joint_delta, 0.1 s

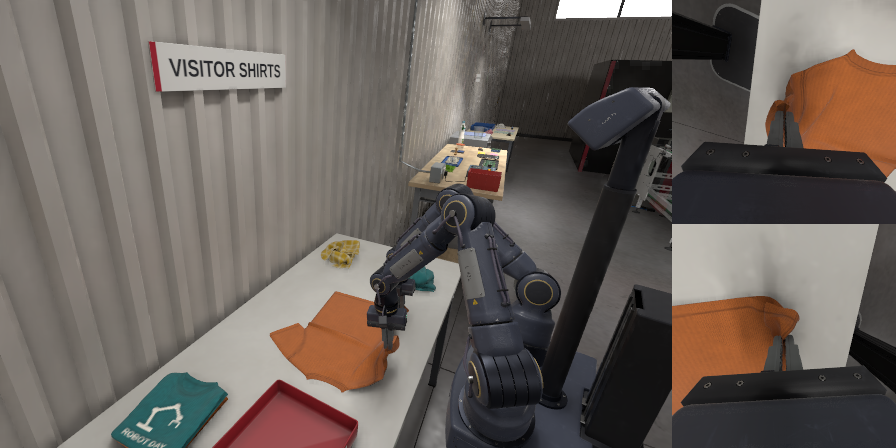R joints -9 56 -26 91 -3 42 76, 480 -256 57, -14 -3 -99, -97 -18 15, 5. L joints -54 55 -42 107 29 45 108, 386 37 133, -13 -4 -99, 95 29 -14, 2. Torso joints 591. Base. Camera 37 853 889, 52 -76 -39, -81 -58 4

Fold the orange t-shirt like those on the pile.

R500516499459500552504502 L541505502433478574476498 B500500500
